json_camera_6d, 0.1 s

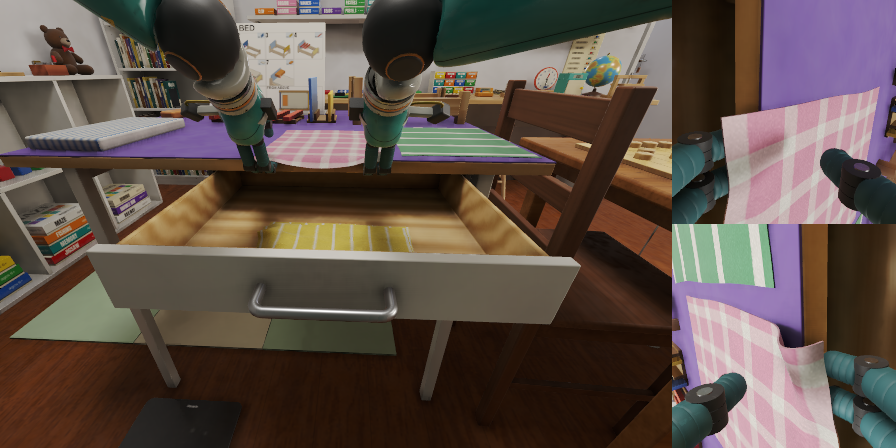R 67 -131 480, 3 16 99, -3 99 -16, 44, tips 0 -31 146, 12 29 147, -12 30 147. L -123 -137 494, 2 16 99, 2 -99 16, 43, tips 0 30 146, 12 -30 147, -12 -30 146. Base. Head 3 29. Camera 918, 0 -88 -48
{"right": {"position": [0.067, -0.131, 0.480], "rotation": [0.999, 0.024, -0.037, -0.030, 0.986, -0.163], "gripper": 0.044, "thumb": [0.000, -0.031, 0.146], "index": [0.012, 0.029, 0.147], "middle": [-0.012, 0.030, 0.147]}, "left": {"position": [-0.123, -0.137, 0.494], "rotation": [-0.999, -0.020, 0.026, 0.024, -0.986, 0.163], "gripper": 0.043, "thumb": [0.000, 0.030, 0.146], "index": [0.012, -0.030, 0.147], "middle": [-0.012, -0.030, 0.146]}, "base": [0.000, 0.000, 0.000], "head": [0.050, 0.500]}

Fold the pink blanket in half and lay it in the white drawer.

{"right": {"position": [0.067, -0.128, 0.476], "rotation": [0.999, 0.021, -0.049, -0.029, 0.986, -0.163], "gripper": 0.044, "thumb": [0.000, -0.031, 0.146], "index": [0.012, 0.030, 0.147], "middle": [-0.012, 0.030, 0.146]}, "left": {"position": [-0.123, -0.137, 0.494], "rotation": [-0.999, -0.020, 0.026, 0.024, -0.986, 0.163], "gripper": 0.044, "thumb": [0.000, 0.031, 0.146], "index": [0.012, -0.030, 0.147], "middle": [-0.012, -0.030, 0.147]}, "base": [0.000, 0.000, 0.000], "head": [0.050, 0.498]}
